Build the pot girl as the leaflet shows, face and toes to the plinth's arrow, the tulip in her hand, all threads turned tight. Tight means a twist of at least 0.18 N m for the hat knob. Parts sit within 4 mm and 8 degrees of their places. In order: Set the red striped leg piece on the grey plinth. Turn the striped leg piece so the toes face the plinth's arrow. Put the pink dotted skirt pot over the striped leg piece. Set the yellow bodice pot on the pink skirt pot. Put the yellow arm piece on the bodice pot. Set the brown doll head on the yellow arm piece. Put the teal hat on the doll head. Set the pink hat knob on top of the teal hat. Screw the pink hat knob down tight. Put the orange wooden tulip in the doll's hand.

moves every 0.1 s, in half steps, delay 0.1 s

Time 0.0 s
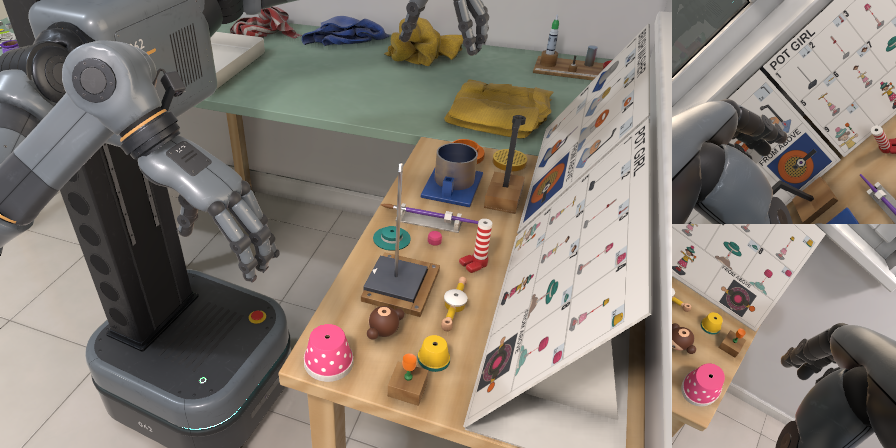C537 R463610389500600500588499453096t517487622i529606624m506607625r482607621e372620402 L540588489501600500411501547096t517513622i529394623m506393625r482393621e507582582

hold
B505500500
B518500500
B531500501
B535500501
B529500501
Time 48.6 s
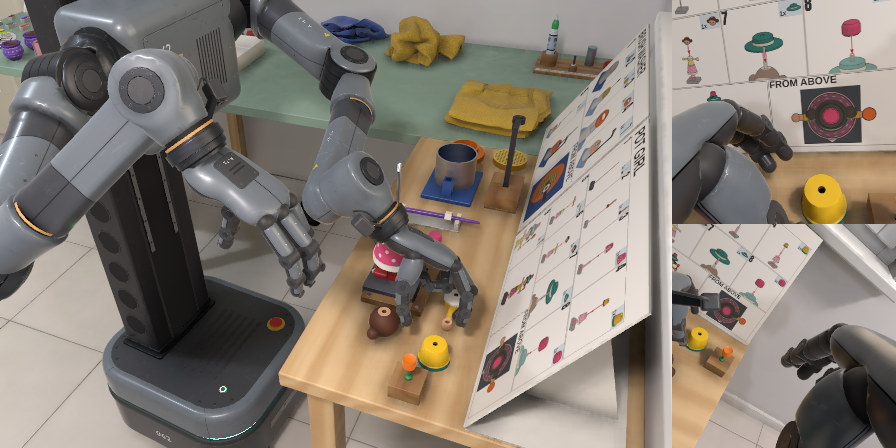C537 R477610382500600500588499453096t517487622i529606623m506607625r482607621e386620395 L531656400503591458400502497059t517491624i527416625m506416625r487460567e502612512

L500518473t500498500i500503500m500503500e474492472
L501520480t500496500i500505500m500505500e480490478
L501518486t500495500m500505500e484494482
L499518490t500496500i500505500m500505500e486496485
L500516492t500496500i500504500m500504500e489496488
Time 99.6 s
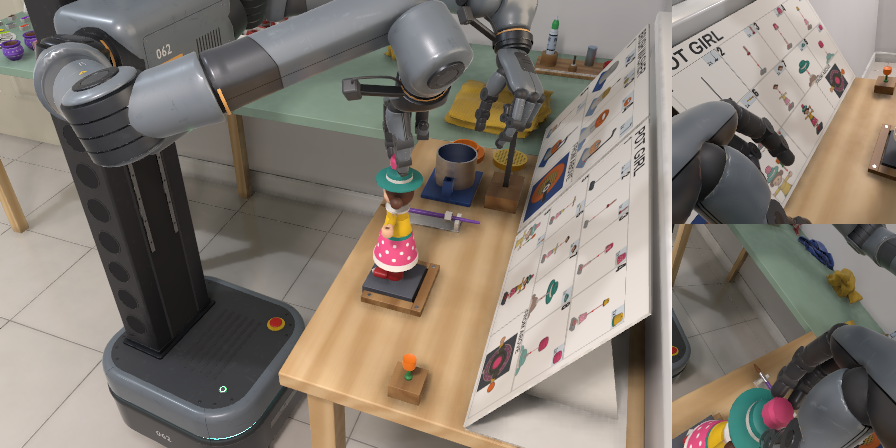C537 R519609432502600499486501599026t517526623i525568625m506568624r487541567e440575401 L564623474467593482455501589030t517486624i526422625m506456575r487459566e520592578

R499498501500448503500m500496500
R499498499499474501500t500501500i500501500m500496500
R499500499499492501500m500501500
Rt501504499i500498500m500498499r500500499
Rt501508498i500496499m500496498r500500497
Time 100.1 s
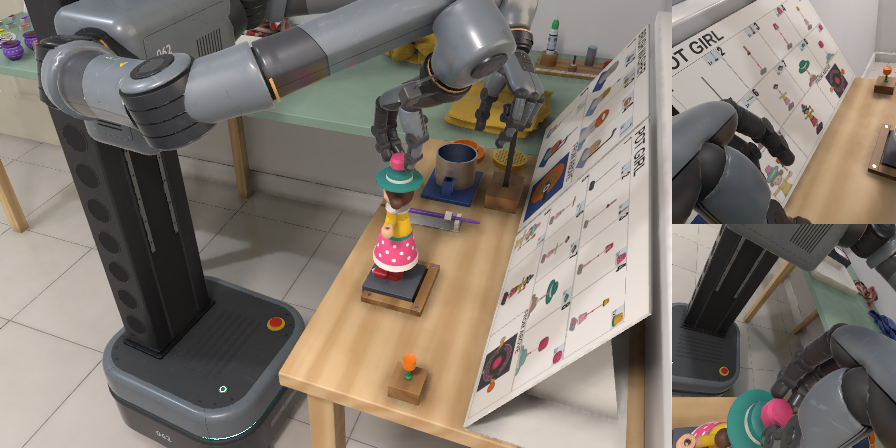C537 R519609432501600500446501584022t517528623i525568625m506564625r487541567e450575409 L564622474467593482455501589030t517486624i526422625m506456575r487459566e520592578

Rt501506499i500497499m500497499
Rt501507499m500496499r500500497
R497498500t501508498i500497499r500500497
Rt501509497m500495498r500500497
Rt501510497i500495499m500494498r500500497
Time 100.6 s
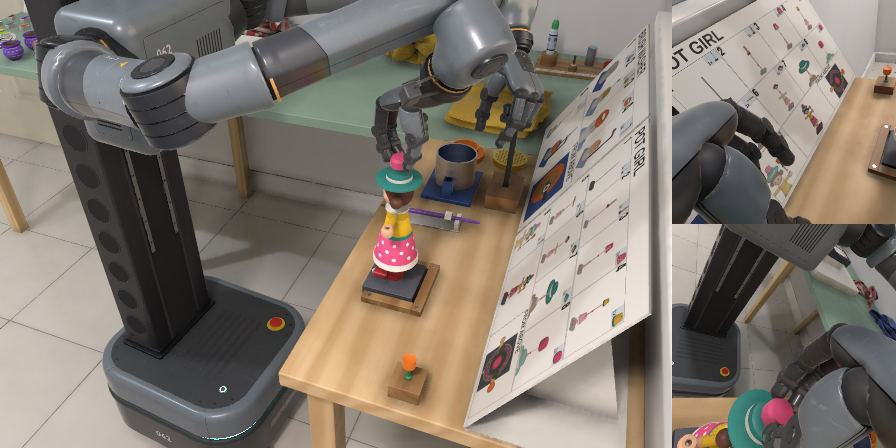C537 R519609432501600500447501584019t517530623i525566624m506564624r487541563e450575409 L564623474467593482455501589030t517486624i526422625m506456575r487459566e520592578

Rr500500497
hold
R499498499500502500500r500501498
R499498499500518500500
R497500500500542500500
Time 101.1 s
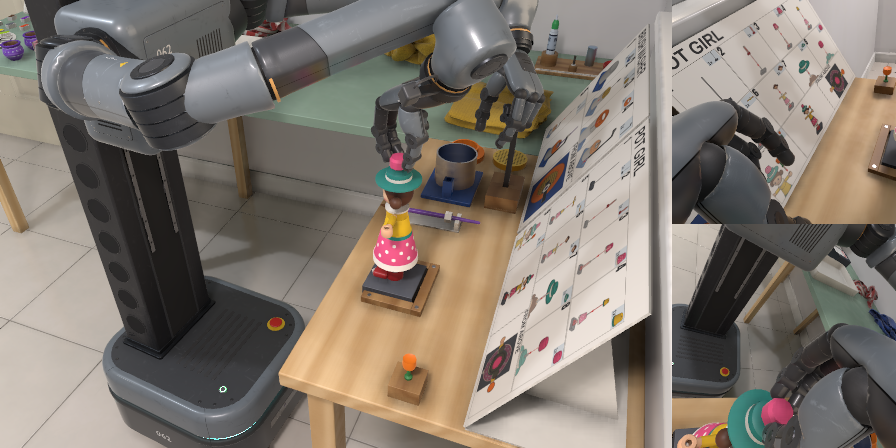C537 R519609432500600500449501586018t517530623i525566624m506564624r487541558e449575408 L564623474466593482455501589030t517486624i526422625m506456575r487459566e520592578

R496500501500570500500t501511498m500494498r500501499e441492454
R496498501500592500500t501512497i500494499m500493498
R497498500500604500500t502514496m500493497r500501499
R499500501501608499500t502514496m500492497e401478455
R497500503501608499500
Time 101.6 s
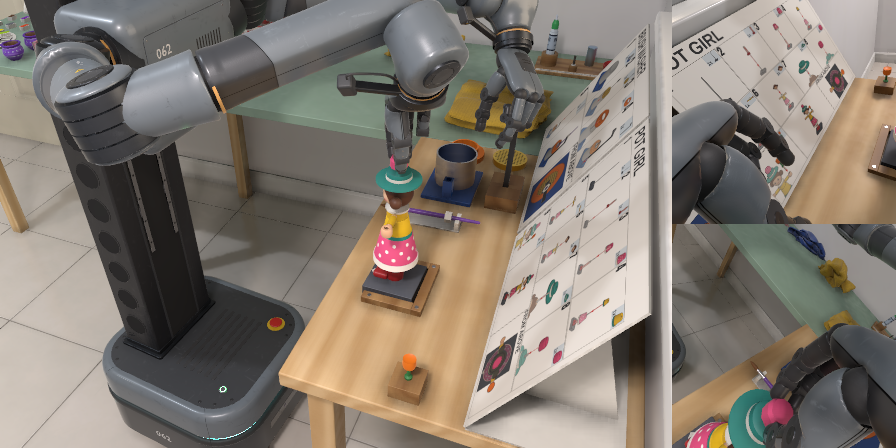C537 R519609432500600498514502599018t516530623i525565625m506564624r486542557e433573397 L564623474466593482455501589030t517486624i526422625m506456575r487459566e520592578

R497498503501608499500
R497500503500604497500
R498500504500596497500
R498500504500592497500
R498500504500592500500e490474507
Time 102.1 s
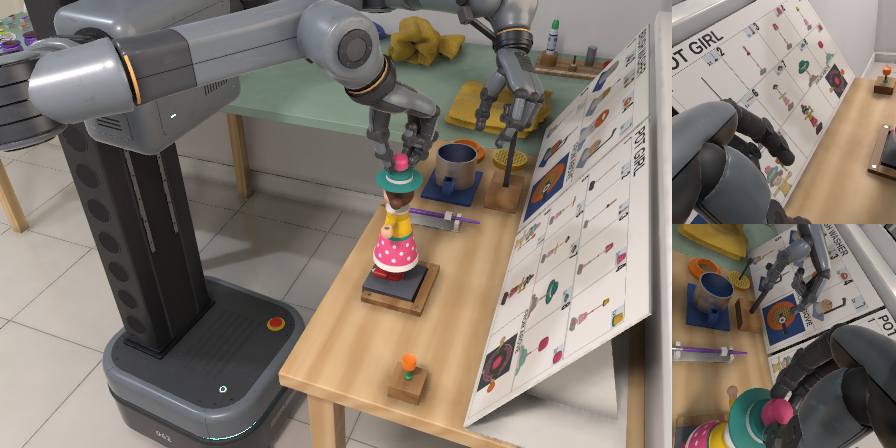C537 R519609432500600499590501544018t516530623i525566625m506563624r486543557e413565392 L564622474466593482455501589030t517486624i526422625m506456575r487459566e520592578

R500500506500596500500
R501500504499602499500
R503500503499606499500
R503500503499606499500e575478531
R503500503497606500500
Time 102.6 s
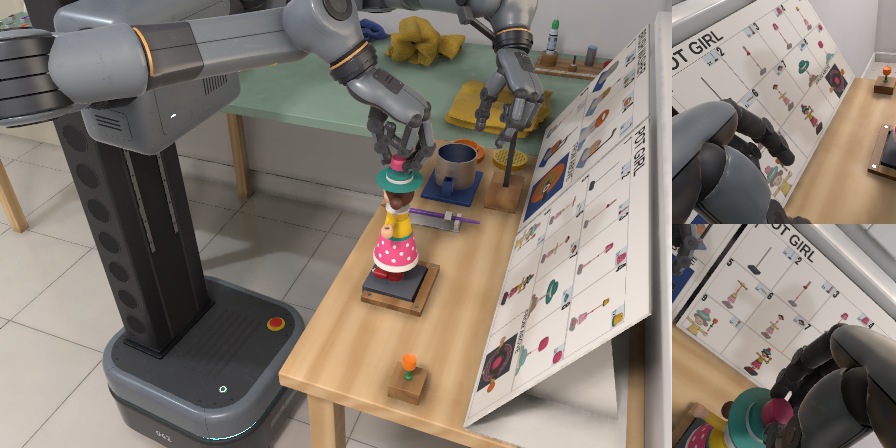C537 R519609433500600500584500445018t516530623i525565625m506563624r486543557e423559397 L564622474467593482455501589030t517486624i526422625m506456575r487459566e520592578

R503500503497608500500
R501500501497602500500t502509498i500496499m500495498e583484554
R501498501499582501500t500502500i500499500m500499500e562478552
R501498501499556501500t500499500i500501500m500501500e538474544
R500500500497528500500t500499500i500502500m500501500
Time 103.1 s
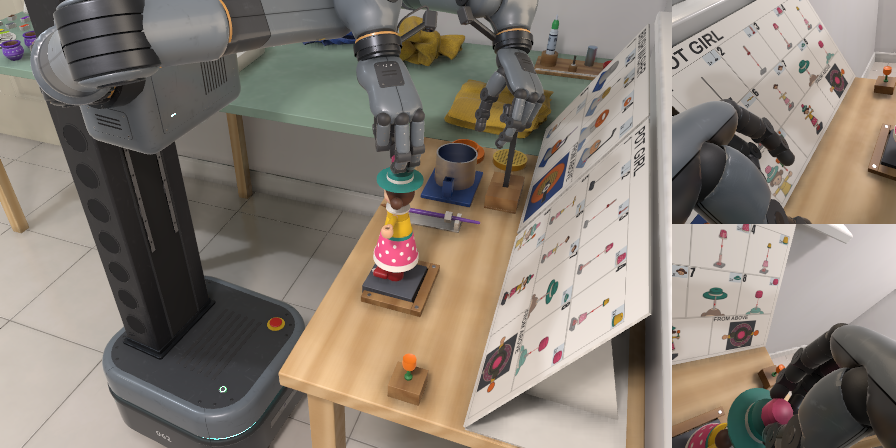C537 R519608433501600500516500401019t516529623i525566625m506564624r486543557e439555407 L564623474467593482455501589030t517486624i526422625m506456575r487459566e520592578

Rt501499500i500502500m500502500
Rt501498500i500503500m500502500
Rt501495500i500504500m500505500r500499502
Rt501495500r500498506
Rr500498507
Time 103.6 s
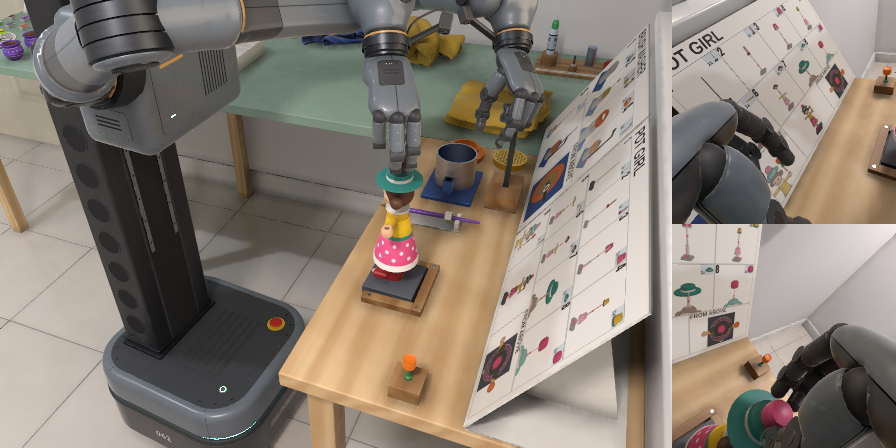C537 R519608433501600499504499400027t516526624i526569625m506568625r486542557e441553411 L564622474467593482455501589030t517486624i526422625m506456575r487459566e520592578

R501500501r500499506
Rm500501500r500500504
R501500501
Rr500500502
hold
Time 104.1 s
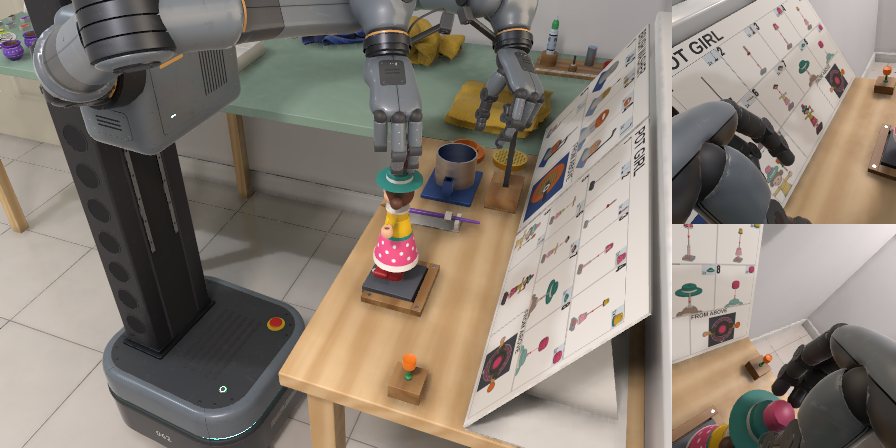C537 R520609433501600499504499400033t517522624i526571625m506571625r487541566e441553411 L564623474467593482455501589030t517486624i526422625m506456575r487459566e520592578

hold
R499500501500484500500
R497500500501462501500
R497498497501434501500e449500463
R497498497501408499500
R497500500501396499500
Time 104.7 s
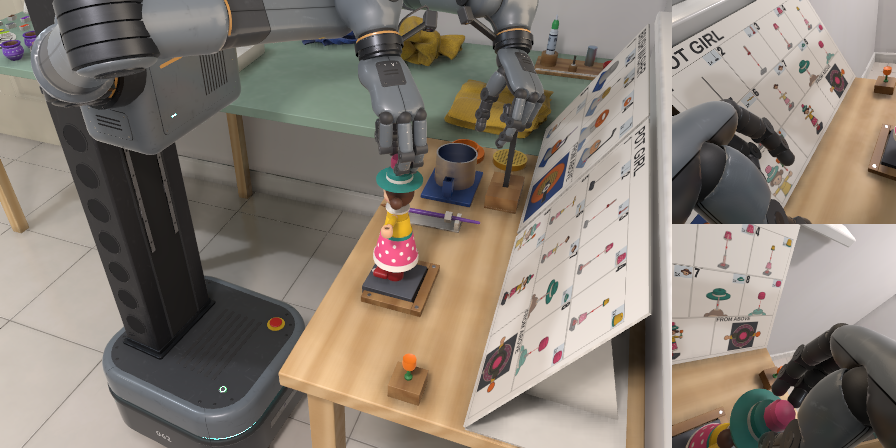C537 R520608433500600499532499405033t517522624i526571625m506571625r487540567e436553406 L564623474466593482455501589030t517486624i526422625m506456575r487459566e520592578

R497502500500394500500e415518455
R499500499500394500500
R499500499503392500500
R499500499503398500500
R499498496501406499500e471512489
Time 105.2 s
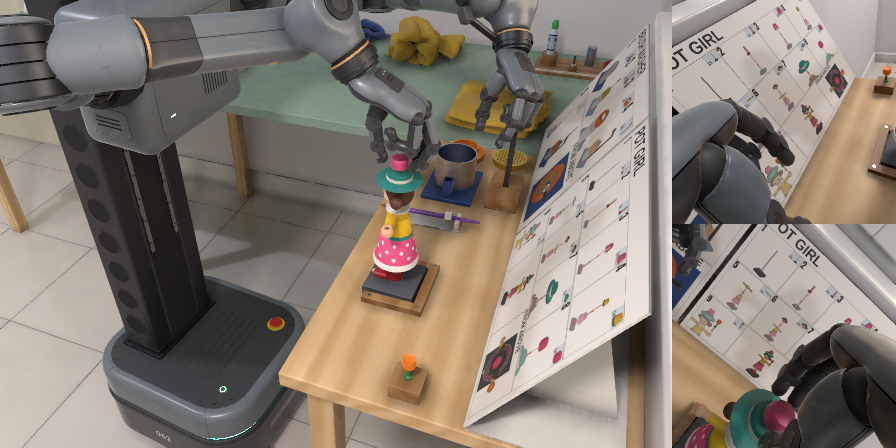C537 R519609433499600499597500476033t517522624i526571625m506571625r487540567e415558395 L564622474467593482455501589030t517486624i526422625m506456575r487459566e520592578

R500498497501410499500
R500500500503412500500e512528492
R500500500503410500500e534554490
R501500499501404501500
R500500497501396501500
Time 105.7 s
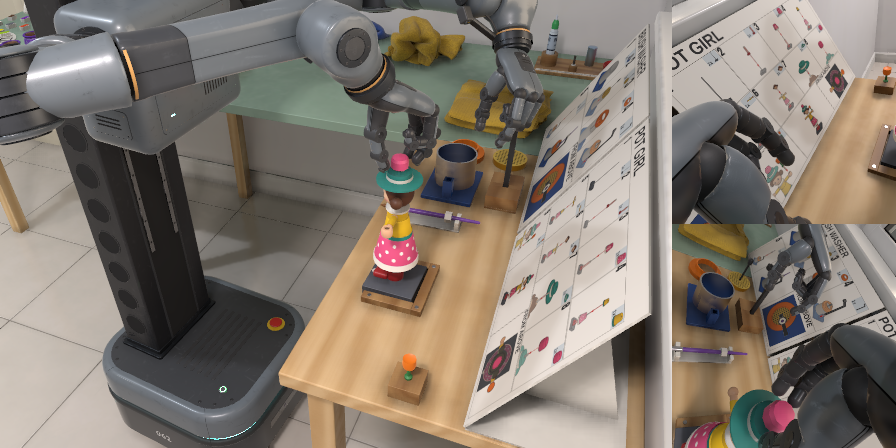C537 R519609433501600498581500559033t517522624i526571625m506571625r487540567e415566392 L564622474467593482455501589030t517486624i526422625m506456575r487459566e520592578

R500500500501392501500
R501500501501392501500t500503500i500497500m500497500
R501500501501392501500t500505500i500495500m500495500e603516549
R501500501500394503500t500505500i500495500m500495500
R501500501500412503500t500505500i499495500m500494500
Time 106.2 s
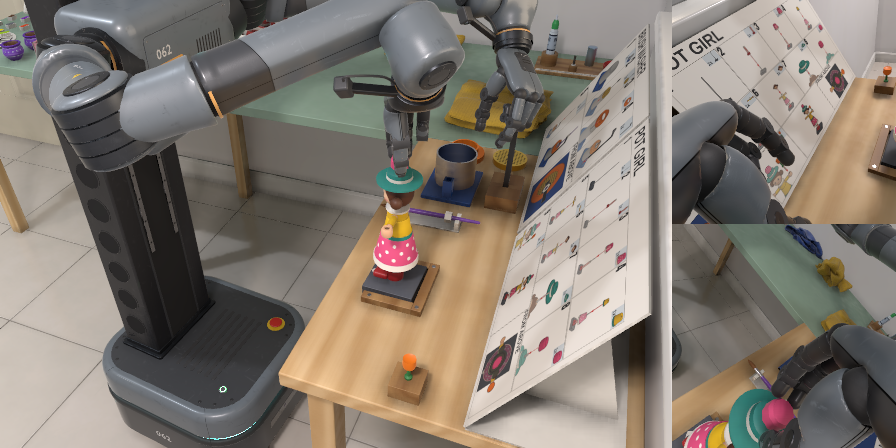C537 R519609432502600499494501600028t517525624i525569625m506569625r487540567e438575399 L564623474467593482455501589030t517486624i526422625m506456575r487459566e520592578

R500500503500436503500t500504500i500499500m500495500
R499500501499466501500t500504500m500494500
R497500500499488501500t500501500i500498500m500499500
Rt500506498i500495499m500497498r500500499
R500500500t501511497i499493498m500495497r500500497
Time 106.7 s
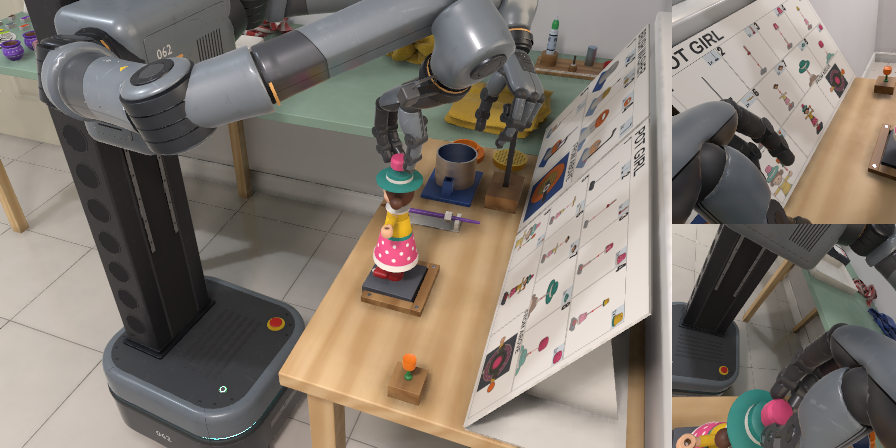C537 R519609432501600500447501585020t517528624i525566625m506563625r487540567e450576409 L564623474467593482455501589030t517486624i526422625m506456575r487459566e520592578

Rt501510497i500495498m500496498
Rt501511497i500494498m500495498r500500497
R499498499500504500500r500500497
R499498499500522500500t500510497r500500497e484492485
R497498500500544500500r500500497
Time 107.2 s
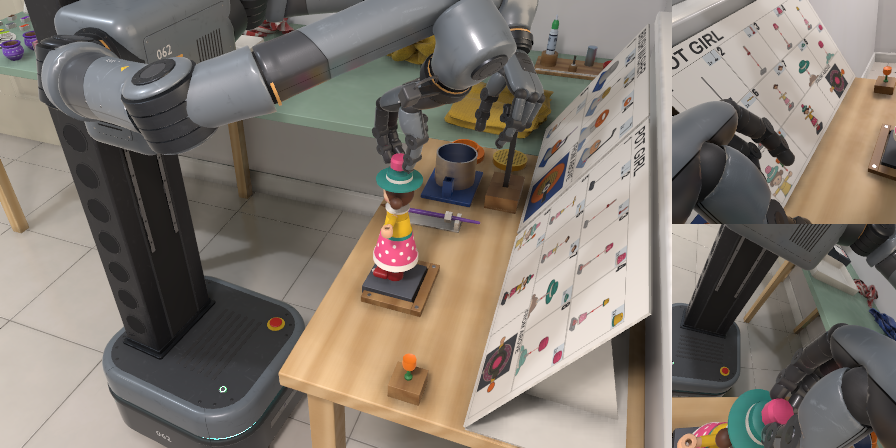C537 R519609432501600499448501585018t517530623i525565624m506562624r487541563e450576409 L564623474467593482455501589030t517486624i526422625m506456575r487459566e520592578

R497498500500572500500t501511497r500500497
R497498500500594500500t502513496i499493498m500494497
R497498500500606500500t503515496i499492498m500493497r500501497e405482447
R497498500501608499500
R499498501500608497500
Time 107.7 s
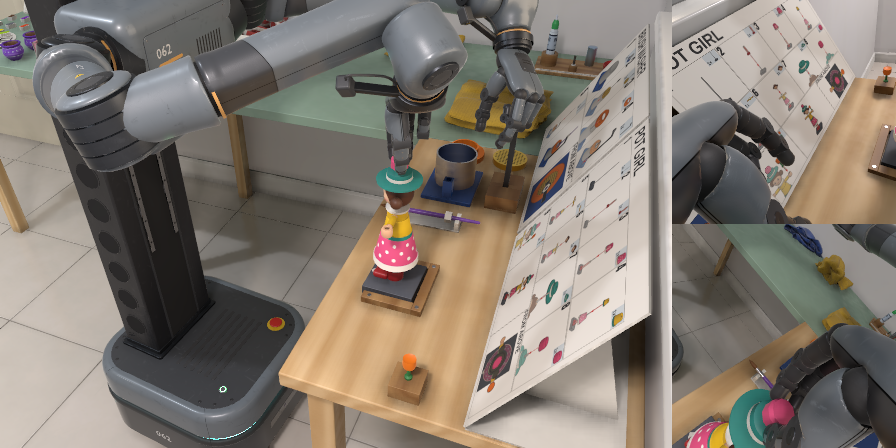C537 R519609432500600498516502599017t516530623i525564624m506562624r487541558e433574397 L564623474466593482455501589030t517486624i526422625m506456575r487459566e520592578

R499498501500608497500t502514496r500501499
R499498501501602499500e431464490
R500498503501596499500
R500498503500594497500
R500498503499592499500
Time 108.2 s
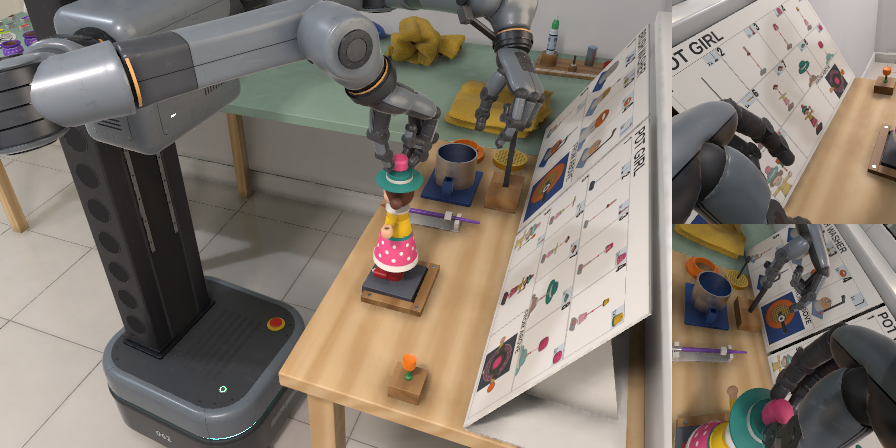C537 R519609432499600499591501542017t517530623i525565624m506562624r486542556e413566392 L564622474467593482455501589030t517486624i526422625m506456575r487459566e520592578

R500498503499596499500
R501498504499602499500
R501498504499606499500e559478522
R503498503499606499500
R503498503497608500500
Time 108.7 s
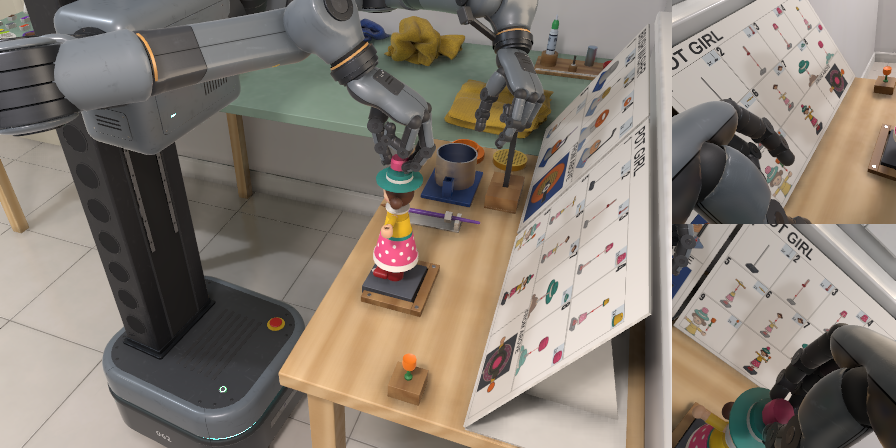C537 R519609433500600500588500452017t516530623i525564624m506562624r486542556e420561395 L564622474467593482455501589030t517486624i526422625m506456575r487459566e520592578

R504498502497610500500e590484550
R504498502497600500500t501509498i500495499m500496499e578476556
R501498501497578500500t500501500i500499500m500499500e556466555
R499498501499552501500t500499500i500501500m500501500e534468542
R499498501499526501500t501499500i500502500m500501500
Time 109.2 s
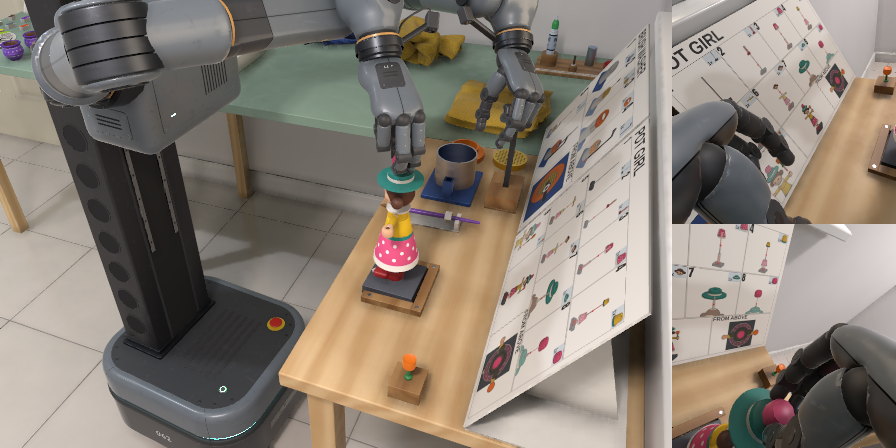C537 R520609433501600500515500401018t516529623i525565625m506563625r486542556e439555407 L564623474467593482455501589030t517486624i526422625m506456575r487459566e520592578

Rt501499500i500502500m500502500
Rt501498500i500502500m500502500
Rt500495500i500505500m500506499r500499503
Rt500495500i500504500r500498506
Rt500497500m500504500r500498506
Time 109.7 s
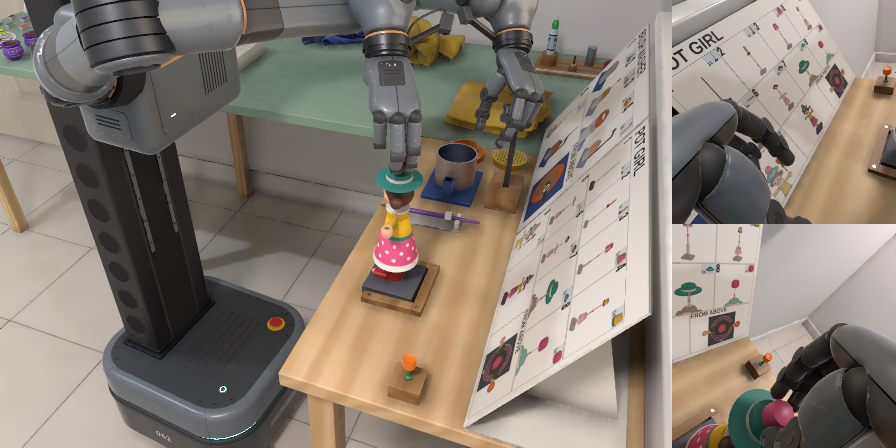C537 R520609433500600499504499400026t516526623i525568625m506567625r487542557e441553410 L564622474467593482455501589030t517486624i526422625m506456575r487459566e520592578

R500500500500498500500r500499506
R500500500500480500500r500500504
R500500500500456500500r500500503
R497500500500428500500r500500502e446502462
R496500498501406501500
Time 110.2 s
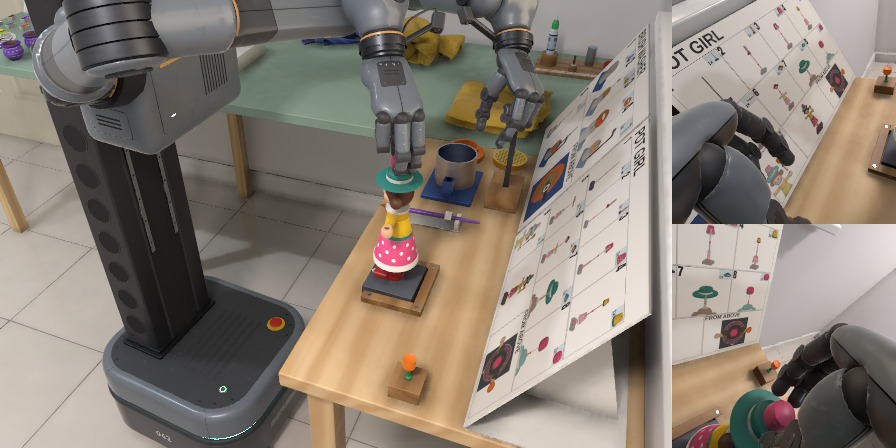C537 R520609433500600499520499402032t516523623i526571625m506571625r487540565e438554408 L564623474466593482455501589030t517486624i526422625m506456575r487459566e520592578

R496500498503396500500e416514450
R497500500501392499500
R497498500501392499500
R499498499501394499500
R500498497501400499500e454514485
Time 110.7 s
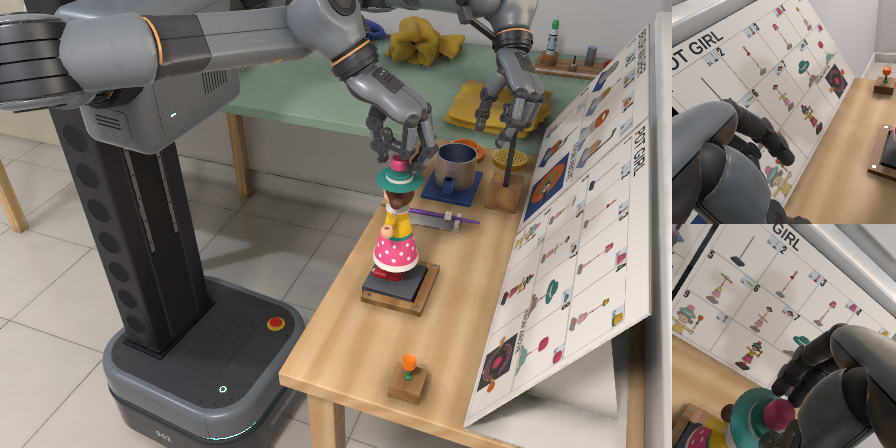C537 R519609433500600499596500471032t516523623i526571625m506571625r487540567e414559394 L564622474467593482455501589030t517486624i526422625m506456575r487459566e520592578

R500498497503408500500
R500498500503410500500
R501500499501410499500e520532492
R501500499501410499500e537554490
R501500499501404501500
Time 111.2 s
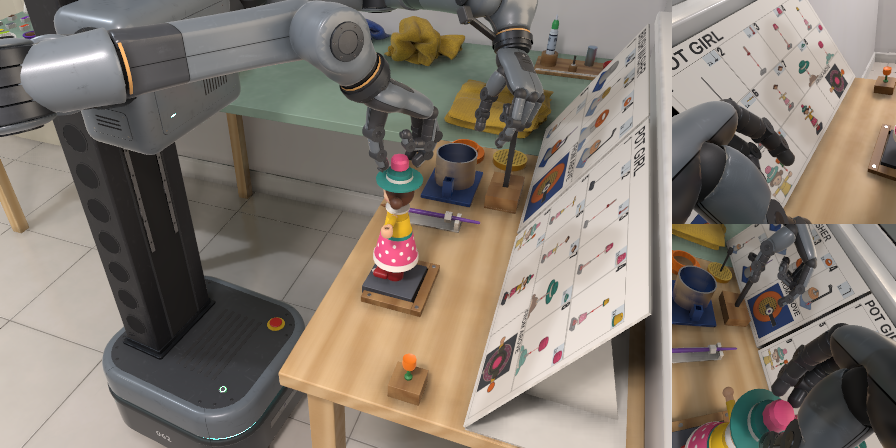C537 R519609433501600498588500548032t516523623i526571625m506571625r487540567e413563393 L564622474467593482455501589030t517486624i526422625m506456575r487459566e520592578

R500500500503396503500
R501498501503392503500
R501500501501392501500t501503500i500496500m500497500
R501500501501392501500t501505500i499495500m500495500e600516552
R500498503500398503500i499495500m500495500
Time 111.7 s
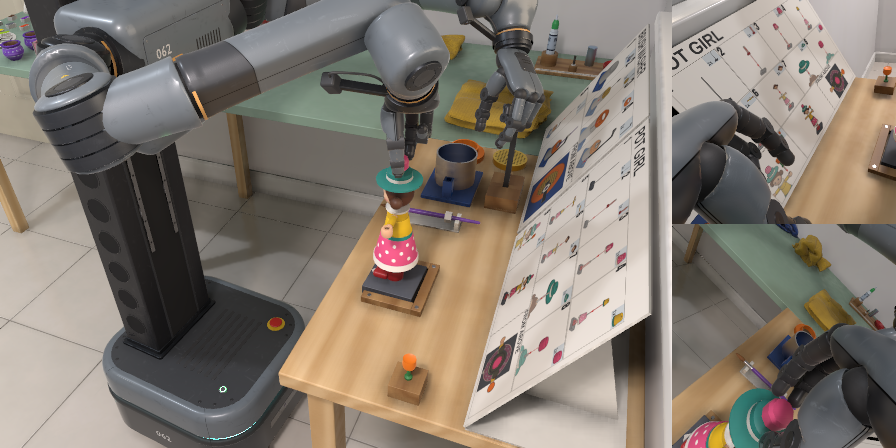C537 R519609432501600499510501599031t516523623i526570625m506571625r487540567e434575397 L564623474467593482455501589030t517486624i526422625m506456575r487459566e520592578

R500498503499418501500t500504500i499494500m500495500
R499500501499440501500t500503500i499494500m500495500
R500500500500468503500t500499500i500499500m500495500
R499500499m500498500
R499500499t500507499i500494499m500498499r500500499
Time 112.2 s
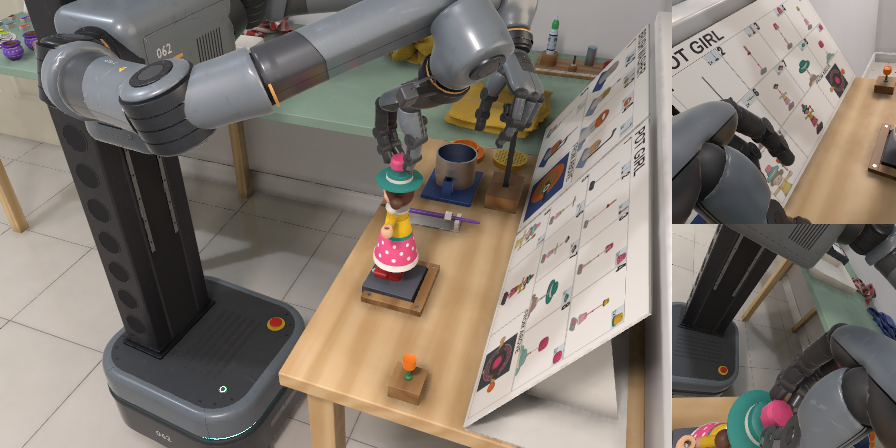C537 R519609433501600500447500585021t517527624i525565626m506563625r487540567e450576409 L564622474467593482455501589030t517486624i526422625m506456575r487459566e520592578

Rt501513497i499491498m500495498r500500497
hold
R500500500499506499500r500500497e496492496
R500500500499526499500i499492497r500500497e478492482
R499500499500550500500t501511497i499491497m500495497r500500497
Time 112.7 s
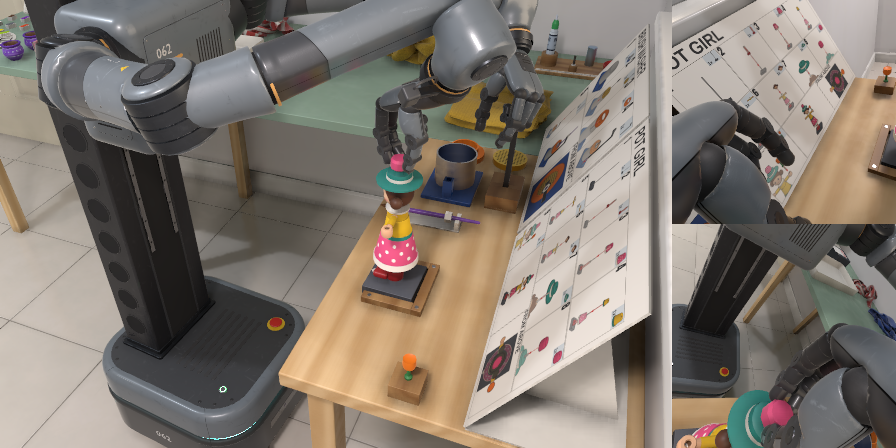C537 R519609433501600499448501585018t517529623i525564625m506562625r487540564e450576409 L564623474467593482455501589030t517486624i526422625m506456575r487459566e520592578

R497500497500576500500t502513496i499491497m500494497r500500497
R499500499500598500500t502515496i499490497r500500497e415494443
R497498500501606499500
R497498500501608499500r500501498e401474458
R497500500501608499500t503515496
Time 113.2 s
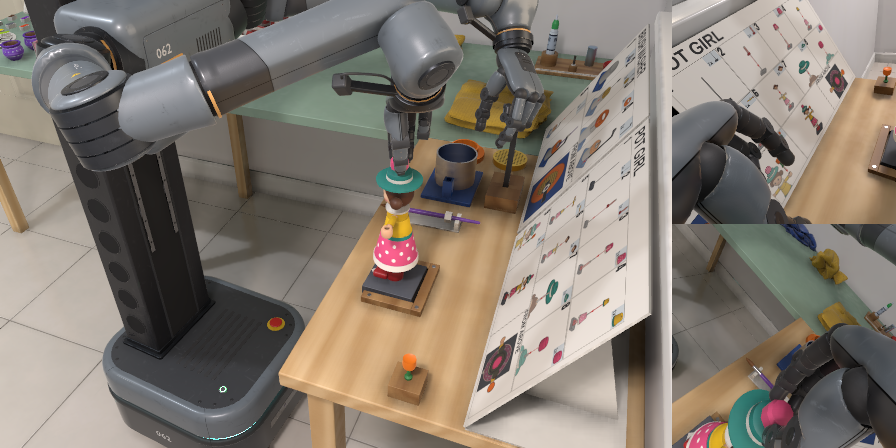C537 R519609432500600498519502598018t516529623i525564625m506562624r487540559e432574396 L564622474466593482455501589030t517486624i526422625m506456575r487459566e520592578

R499500501501606499500
R499500501501600499500r500501499
R497500503500596497500
R498500504499594499500
R498500504500594500500
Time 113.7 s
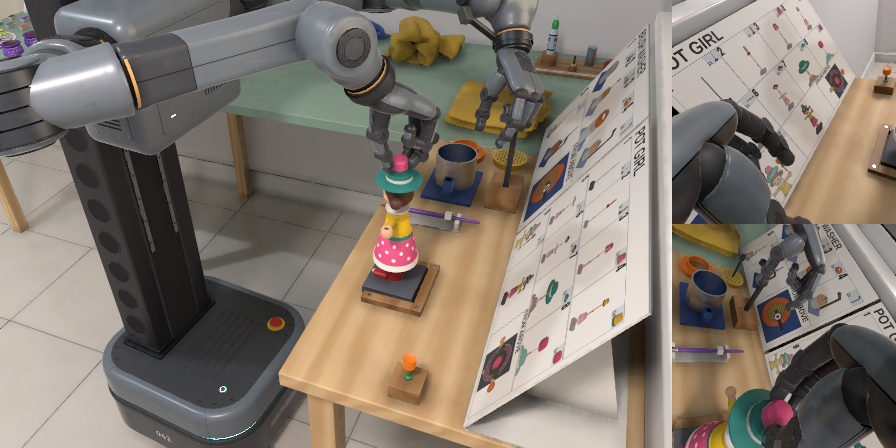C537 R519609433500600499595500531018t516529623i525564625m506562624r487542557e412565392 L564622474466593482455501589030t517486624i526422625m506456575r487459566e520592578

R500500503499596499500e521480511
R501500501499602499500
R503500503499608499500
R503500503499608499500e578478534
R503498503497608500500
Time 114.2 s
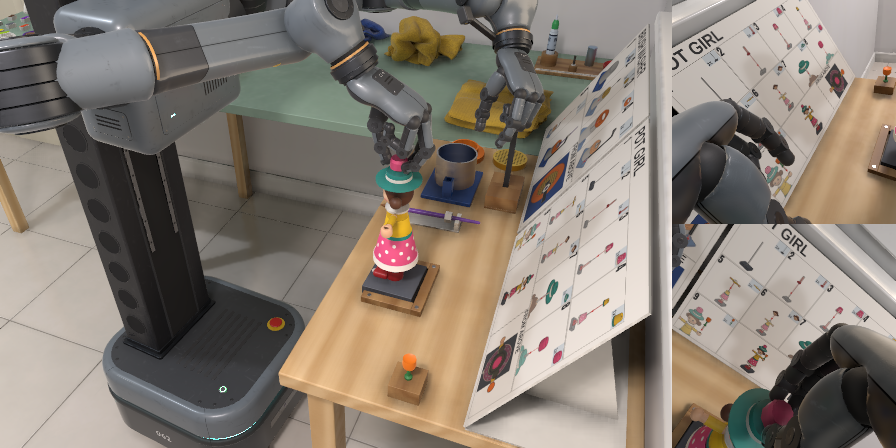C537 R519609433500600500580500440018t516529623i525564625m506562624r487542557e425560397 L564622474467593482455501589030t517486624i526422625m506456575r487459566e520592578

R501498501499608501500
R503498503499594501500t502508498i500495499m500497499e576482553
R501498501497574500500t500501500i500499500m500499500e554466553
R499500501497548500500t500499500i500501500m500501500e532468541
R499498501499522501500t500499500i500502500m500502500
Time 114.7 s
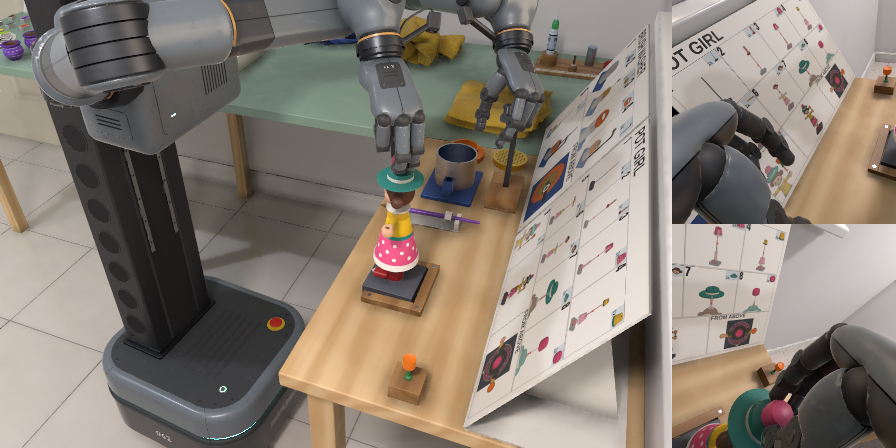C537 R520609433501600500513500401019t516528623i525564625m506563624r487542557e440556408 L564623474467593482455501589030t517486624i526422625m506456575r487459566e520592578

Rt501498500i500502500m500502500
R500500500t501497500i500503500m500502500
Rt500495500i501506500m500506500r500499504
Rt500497500r500499505
Ri500503499r500499505
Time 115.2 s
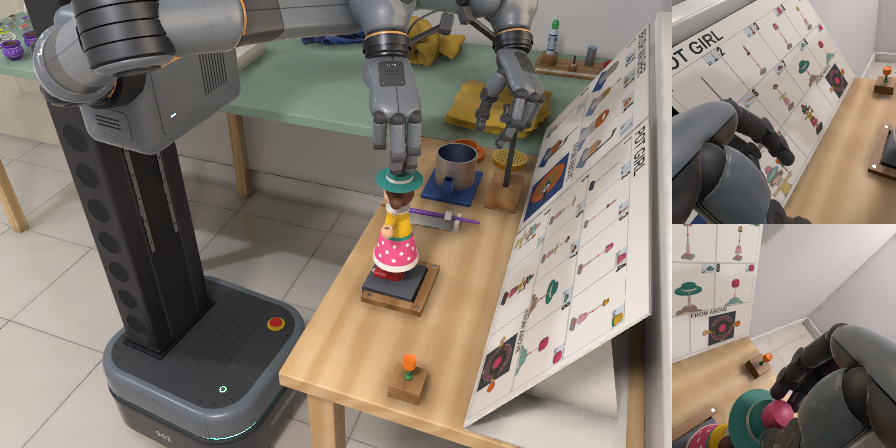C537 R520609433500600499504499400028t516524624i525569625m506567625r487542558e441554410 L564622474467593482455501589030t517486624i526422625m506456575r487459566e520592578

R500500500500492500500r500499505
R500500500500472500500r500499505
R500500500500448500500
R497500500500422500500e441504459
R497500500500402500500
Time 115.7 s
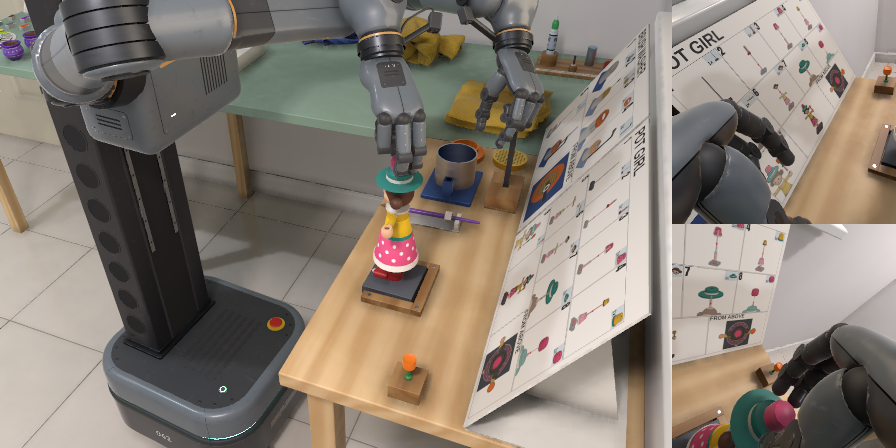C537 R520609433500600499532499405033t516522624i526571624m506571625r487540566e434554404 L564623474466593482455501589030t517486624i526422625m506456575r487459566e520592578

R497500500501394499500
R497500500503392500500e415520458
R497498500501392501500
R499498499501396499500
R500498497501400499500
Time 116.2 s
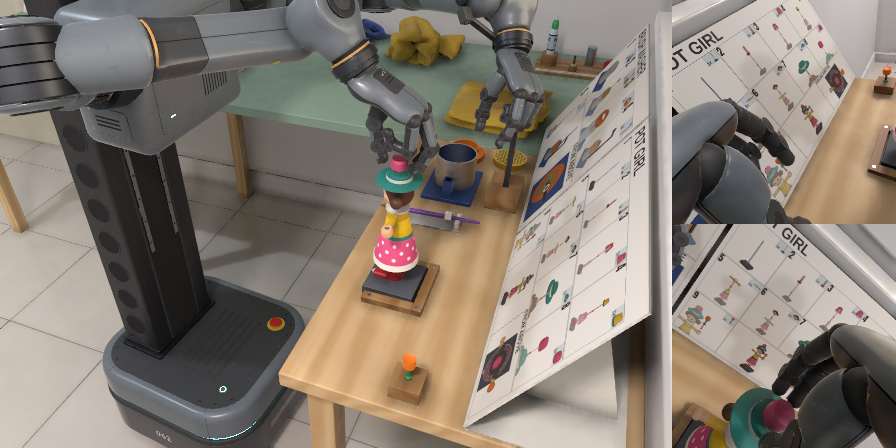C537 R519609433499600499594500467033t516522624i526571624m506571625r487540567e417559396 L564622474467593482455501589030t517486624i526422625m506456575r487459566e520592578

R500498497501404499500e482510492
R500498497503410500500
R500500500503410500500e524542491
R501500501503406500500e547562492
R500500497501400501500
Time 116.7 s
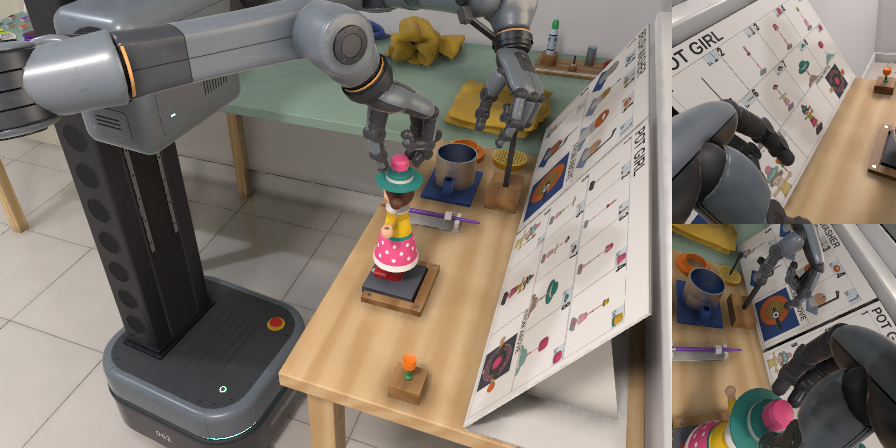C537 R519609433501600498585501553033t516522624i526571624m506571625r487540567e414565393 L564622474467593482455501589030t517486624i526422625m506456575r487459566e520592578

R501500499501394501500
R501500501501394501500
R501500501501392501500t501505500i500496500m500495500e599516545
R501498501500392503500
R500498503500404503500t500505500i500496500m500495500
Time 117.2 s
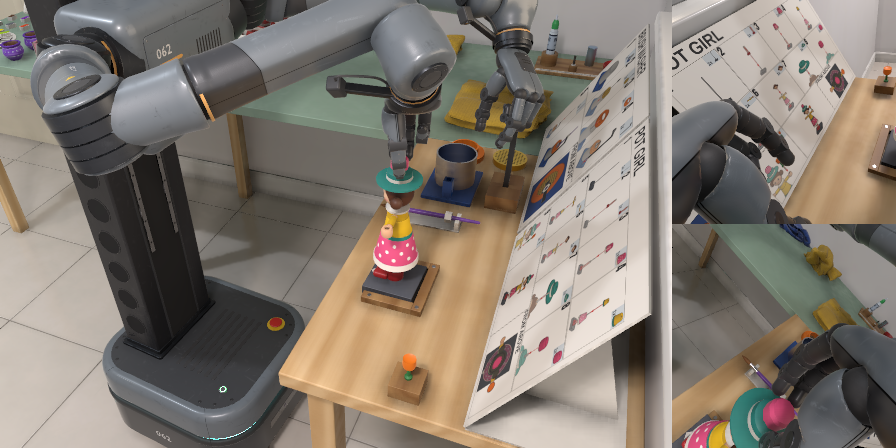C537 R519609432502600499503501600031t516523624i526571624m506570625r487540567e435575398 L564623474467593482455501589030t517486624i526422625m506456575r487459566e520592578

R500500503500426503500t500504500i500496500m500495500
R499498501500454503500t500504500i500496500m500495500
R499498501499480501500t500504500i500496500m500497500
Rt500502499i500499500
Rt500508498i500497499m500496498r500501498
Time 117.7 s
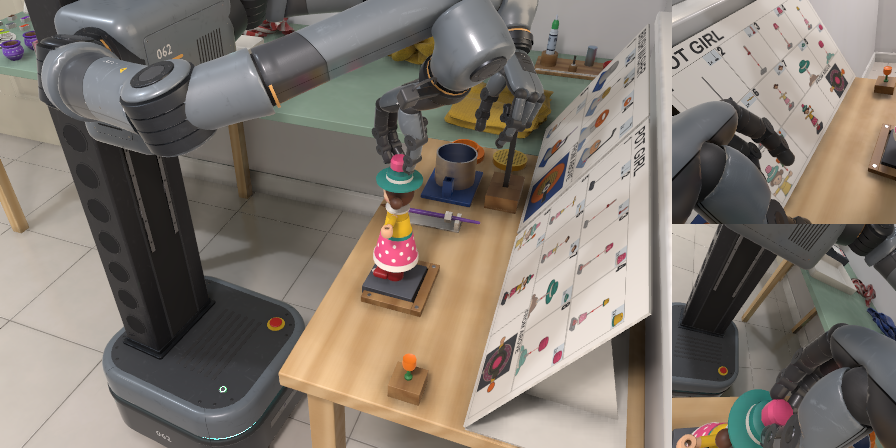C537 R519609432501600500447501585020t517528624i525565625m506563625r487540567e450577409 L564623474467593482455501589030t517486624i526422625m506456575r487459566e520592578

Rt501514496i500495498m500493497r500500497
R500498500499512501500t501516495i500494498r500500497
R499498499500534500500t501516495i499493498m500492497r500500497e474494478
R497498500500560500500r500500497
R497498500500586500500r500500497
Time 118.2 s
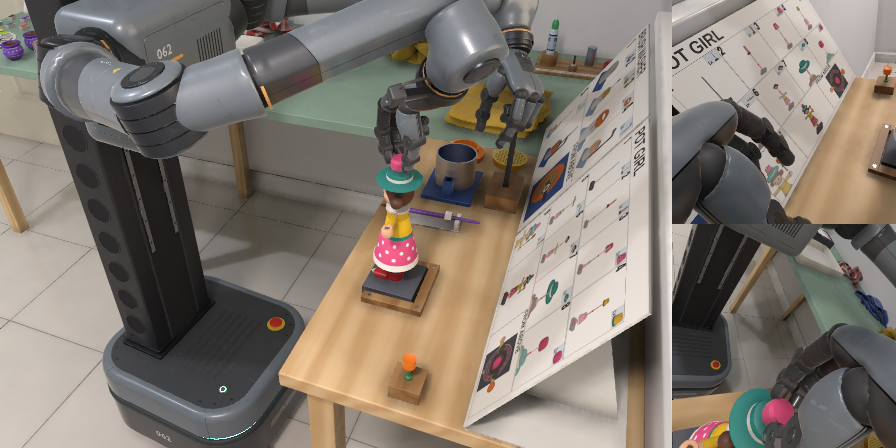C537 R519609432500600499463501593017t516530623i525565624m506563625r487540562e447576407 L564623474466593482455501589030t517486624i526422625m506456575r487459566e520592578

R499498501501586499500r500500497e424492450
R499498501501562499500
R499498501501542499500r500501497
R499498501501536499500
R499498501500536500500
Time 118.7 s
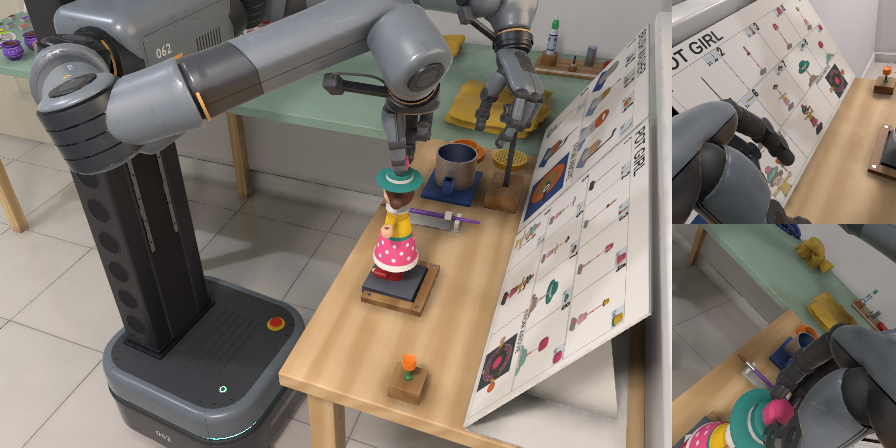C537 R519609432500600499522501597017t516530623i525564624m506563625r487541558e432575396 L564623474466593482455501589030t517486624i526422625m506456575r487459566e520592578

R499498501500536500500t503515496r500501499
R499498501500552500500e455480487
R499498501500580500500
R499498501499596499500
R499498501499596499500
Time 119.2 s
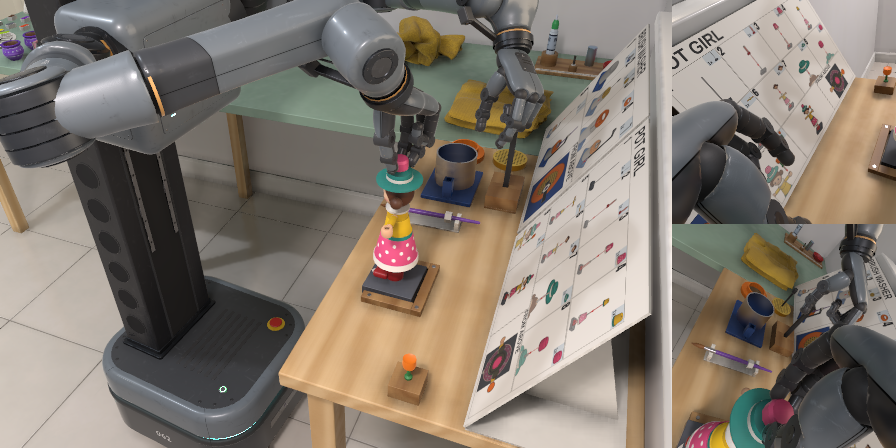C537 R519609432500600499571501570017t517530623i525564624m506563625r487542557e420570392 L564623474466593482455501589030t517486624i526422625m506456575r487459566e520592578

R500498503501594499500
R500498503501594499500
R500498503499594499500e505478509
R500498503497598500500
R503498503497604500500
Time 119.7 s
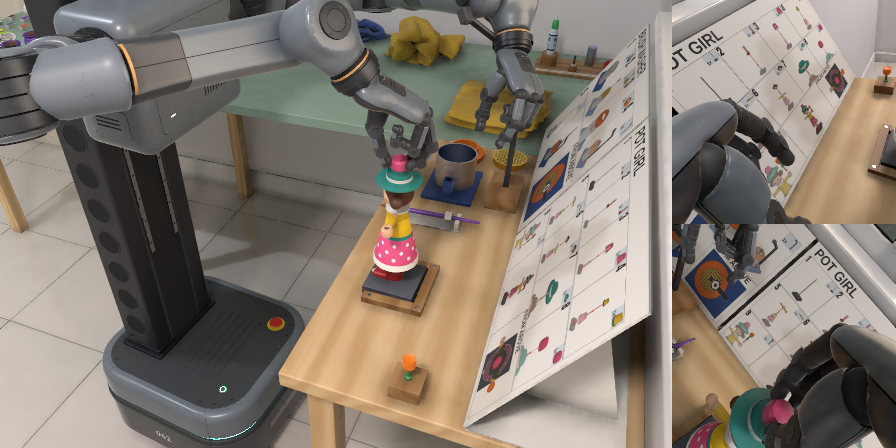C537 R519609433500600500598500479017t517530623i525564624m506563625r487542557e415563393 L564623474467593482455501589030t517486624i526422625m506456575r487459566e520592578

R504498502497608500500
R503498500497608500500e583480537
R503498500497608500500
R503498500497606500500t502512497i500495499m500493498r500501500e586482554
R501498501499586501500t501505499i500498500m500497499e567474555
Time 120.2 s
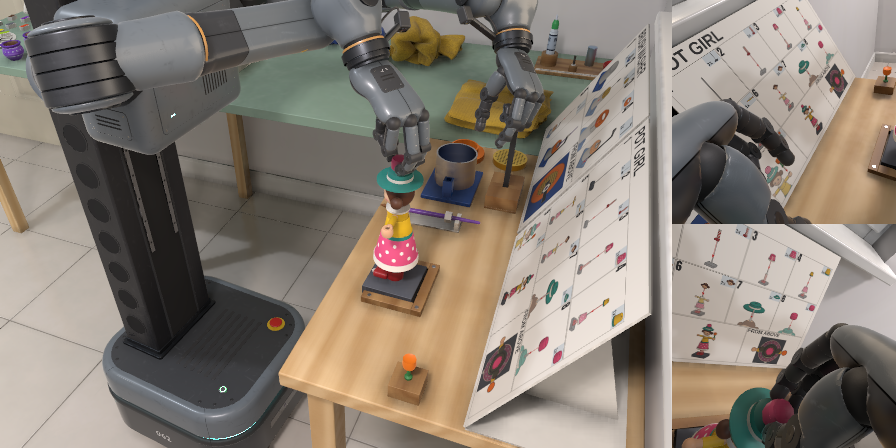C537 R519609433501600500543500410017t517530623i525564624m506563625r487542557e431560400 L564622474467593482455501589030t517486624i526422625m506456575r487459566e520592578

R501498501497562503500t500499500i500501500m500501500r500499500e545466549
R500498500497536503500t500499500r500499500
R500498500499514501500t500498500i500502500m500502500
Rt501498500i500502500m500502500
Rt501495500i500505500m500506500r500500501
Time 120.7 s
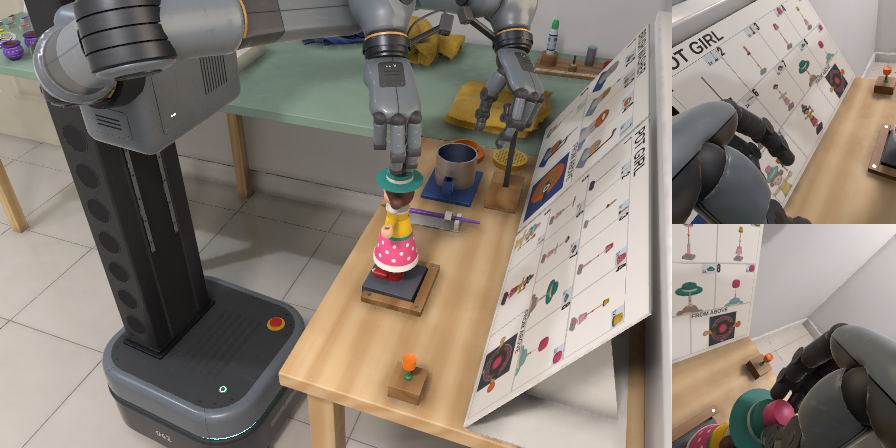C537 R520609433501600499504499400022t516527624i525566624m506565625r487542557e442555410 L564622474467593482455501589030t517486624i526422625m506456575r487459566e520592578

Rt501495500m500507499r500499505
R499500501t500497500m500504499r500498506
Rr500498506
R500500500500486500500r500500505e489486500
R500500500500464500500
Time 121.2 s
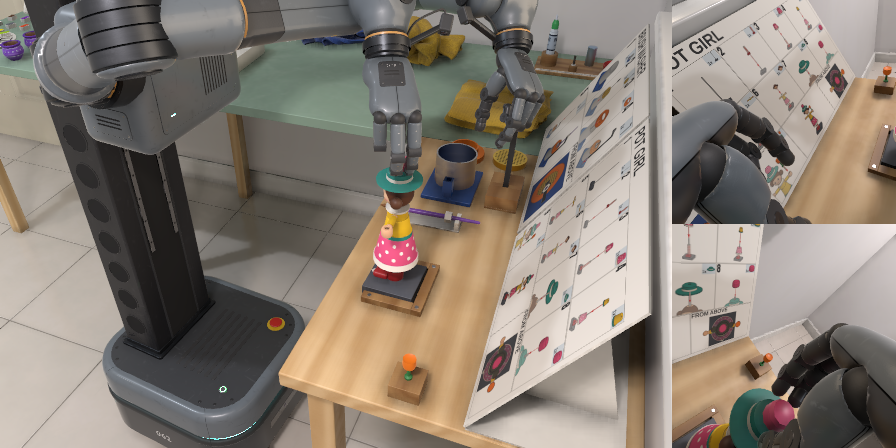C537 R520609433501600499505499400032t517523624i526571624m506571624r487540563e442555410 L564623474467593482455501589030t517486624i526422625m506456575r487459566e520592578

R497500500500436500500e452496468
R497500500501412501500r500500501
R496500498501398501500e417514448
R497500497501392499500r500500501
R497500500501392499500
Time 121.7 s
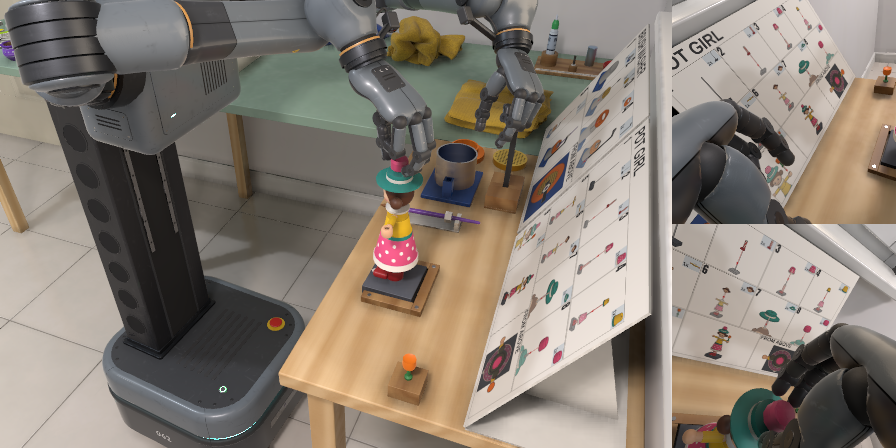C537 R519609433500600499572500430032t517523624i526571624m506571624r487540566e428554401 L564623474467593482455501589030t517486624i526422625m506456575r487459566e520592578

R497500500503392500500e430520472
R499498499503398500500
R500498497501406499500
R500500497501410499500
R501500499501410499500
